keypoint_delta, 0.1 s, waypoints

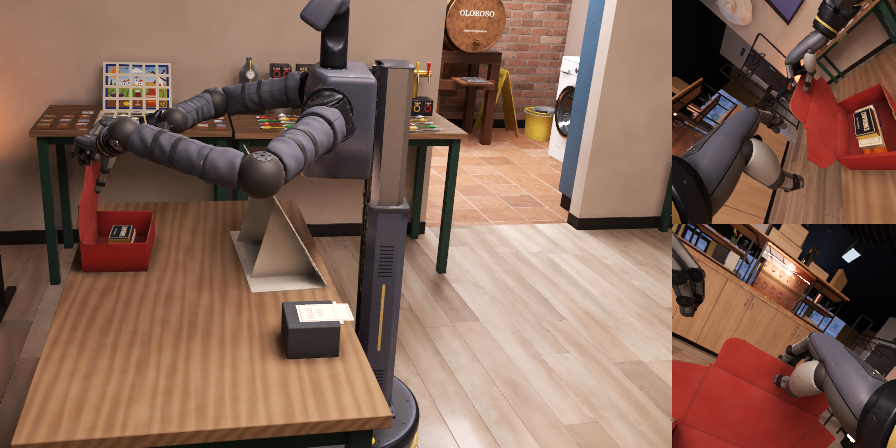R -594 510 1812, -61 76 -24, -76 -64 -12, 2, tips 15 38 125, 24 56 126, 6 54 125, -10 40 66, -22 39 60. L -537 505 1618, -40 89 23, 50 43 -75, 80, tips 15 1 124, 23 -94 126, 7 -94 126, -10 -40 66, -22 -39 60. Base. Camera 790, 2 35 94, 100 -5 0

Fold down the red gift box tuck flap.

R527524504472478496482480497t506538477i495478488m498479487r500500497l501500497 L499501501499497501503503495t500500500i500500500m500500500r500500500l500500500 B500500500
